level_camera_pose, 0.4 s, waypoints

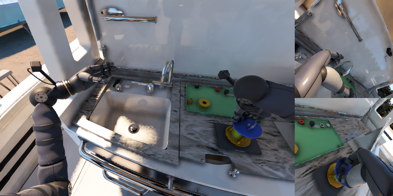R 355 422 298, 0 100 0, 95 0 32, 7, tips 16 31 124, 15 62 125, 7 45 62, -10 43 56, -22 41 51. L -145 286 409, 100 -7 2, 1 -7 -100, 96, tips 15 12 123, 21 -106 124, 4 -106 125, -13 -107 122, -28 -104 102. Base. Camera 542, 0 72 70, 100 0 0
R589605325500600500595500532007t500500500i500500500m500500500r500500500l500500500 L464572352600493502501493400096t500500500i500500500m500500500r500500500l500500500 B500500500

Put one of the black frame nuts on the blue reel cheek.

R589605324500600500599500486000t501513496i502488497r500499500 L464571352600493503502493400096
